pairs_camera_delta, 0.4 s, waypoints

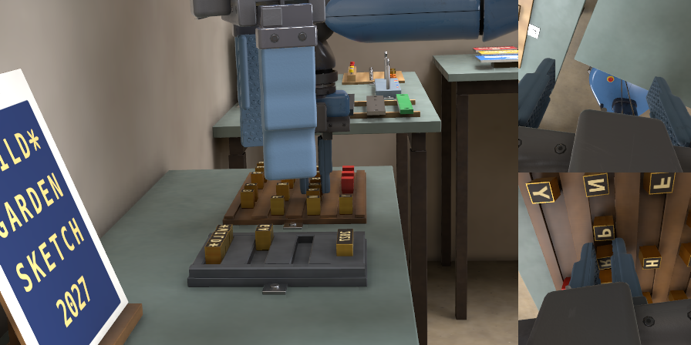R 75 14 1160, 5 97 22, -100 4 2, 17. L 10 -20 529, 5 97 22, -14 -21 97, 94. Base. Camera 1125, -5 -97 -22

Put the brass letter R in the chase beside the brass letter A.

R: position x=-1 y=-8 z=-2 rotation rx=+0.0 ry=+0.0 rz=+0.1 grip=-17 | L: position x=+0 y=+0 z=+0
